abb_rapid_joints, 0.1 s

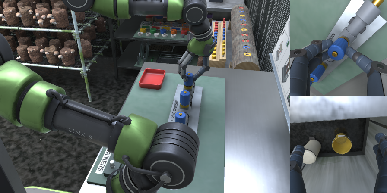R joints 5 45 32 -3 -116 -5, 625 -271 87, 0 0 -100, 100 0 0, 126, tips 0 -75 146, 12 74 147, -12 74 147. L joints 5 39 48 -10 -67 -154, 688 274 117, -27 -15 -95, 83 46 -31, 22, tips 0 20 145, 12 -19 147, -12 -19 146. Torso joints 829. Base. Camera 728 -549 617, -20 79 -58, 98 21 -4
T_ROB_R: MoveAbsJ [4.7,44.6,31.7,-3.3,-116.1,-5.0], vmax, fine, tool0;
T_ROB_R: g_MoveTo 126.1;
T_ROB_R: Set_thumb [0.0,-74.9,145.6];
T_ROB_R: Set_index [11.5,73.6,146.7];
T_ROB_R: Set_middle [-11.5,73.6,146.7];
T_ROB_L: MoveAbsJ [5.1,39.2,48.5,-9.6,-67.4,-154.0], vmax, fine, tool0;
T_ROB_L: g_MoveTo 22.1;
T_ROB_L: Set_thumb [0.0,20.1,144.9];
T_ROB_L: Set_index [11.5,-19.1,146.8];
T_ROB_L: Set_middle [-11.5,-19.0,146.4];
Set_torso [829.4];
Set_base [0.0,0.0,0.0];

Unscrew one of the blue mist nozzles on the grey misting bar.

T_ROB_R: MoveAbsJ [4.7,44.5,32.0,-3.3,-116.2,-5.0], vmax, fine, tool0;
T_ROB_L: MoveAbsJ [5.1,38.9,49.0,-13.2,-69.8,-142.8], vmax, fine, tool0;
T_ROB_L: g_MoveTo 7.1;
T_ROB_L: Set_thumb [0.0,8.4,140.6];
T_ROB_L: Set_index [11.5,-8.0,142.8];
T_ROB_L: Set_middle [-11.5,-9.9,143.4];
Set_base [0.1,0.0,0.0];
